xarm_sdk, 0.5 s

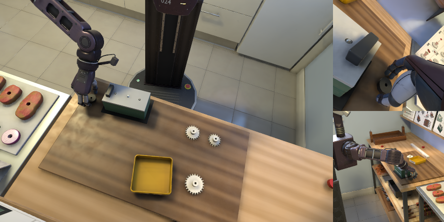R 452 -257 31, 0 0 -100, 96 -26 0, 41, tips 12 12 104, 20 66 105, 5 66 105, -9 34 53, -18 33 48. Base. Camera 818 -13 665, -48 4 -88, -8 99 9
arm.set_servo_cartesian([452.4, -256.7, 30.6, -179.9, 0.1, 74.8])
arm.set_gripper_position(436)
arm.move_thumb(12.3, 12.4, 104.4)
arm.move_index(20.4, 66.3, 105.1)
arm.move_middle(5.2, 66.4, 105.4)
arm.move_ring(-8.5, 34.3, 52.5)
arm.move_little(-18.0, 32.5, 48.4)
base.move(0.0, 0.0, 0.0)

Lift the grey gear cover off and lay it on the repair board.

arm.set_servo_cartesian([452.3, -242.3, 93.9, -178.0, 0.0, 57.7])
arm.set_gripper_position(308)
arm.move_thumb(12.3, 18.8, 104.5)
arm.move_index(20.4, 59.6, 105.1)
arm.move_middle(5.2, 59.1, 105.4)
arm.move_ring(-8.5, 33.4, 55.9)
arm.move_little(-17.5, 33.1, 49.9)
base.move(-0.1, 0.1, 0.0)
